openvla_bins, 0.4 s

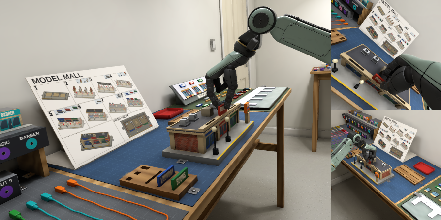R 182 -19 774, 13 96 23, -86 0 51, 1, tips 20 45 149, 31 66 149, 7 65 150, -14 52 67. Base. Camera 281, -10 -97 -21

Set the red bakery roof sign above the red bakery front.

128 133 129 128 128 128 0 128 128 128 128 128 128 128 128 128 128 128 128 128 128 128
